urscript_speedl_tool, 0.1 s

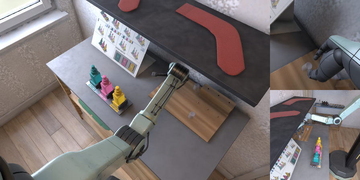R 185 817 597, 0 100 2, 29 -2 96, 22, tips 20 27 148, 20 84 150, 8 52 89, -13 49 80. Base. Camera 888, -1 83 55, 100 1 0

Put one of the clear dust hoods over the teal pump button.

speedl(in_tool([0.015, -0.015, 0.088, 0.00, 0.00, 0.00]), a=5)
rq_move(203)
set_thumb([0.000, 0.000, 0.000])
set_index([0.000, 0.000, 0.000])
set_middle([0.000, 0.000, 0.000])
set_ring([0.000, 0.000, 0.000])
set_base([0.000, 0.000, 0.00])
